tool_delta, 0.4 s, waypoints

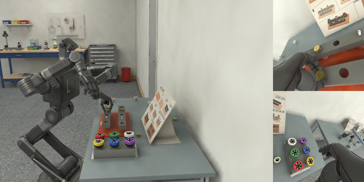R -257 386 1346, 0 100 1, 72 0 -70, 96, tips 15 -12 123, 21 106 124, 4 106 125, -13 107 122, -28 104 102. L -223 614 1743, 0 100 0, -90 0 -43, 20, tips 16 -30 124, 24 -66 125, 5 -65 125, -10 -40 59, -22 -41 53. Base. Camera 706, 0 26 97, 100 1 0

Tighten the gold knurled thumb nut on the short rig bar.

R500500500500500500500 L500500499499500605485t501471488i498516495m501513495r500498497l500499498 B500500500
